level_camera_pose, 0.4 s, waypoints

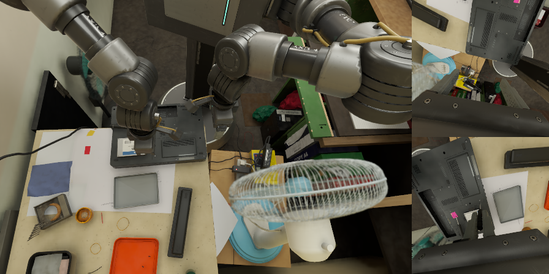R -105 651 229, 0 100 0, 5 0 -100, 10. L 90 602 297, -1 100 0, -11 0 99, 92. Base. Camera 1529, 9 92 37, 99 -10 0
R474663307500600500505500400010 L522650324499600500489500599092 B500500500

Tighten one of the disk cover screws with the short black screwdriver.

R474663307500600500539500408000 L523651324499600500489500599092
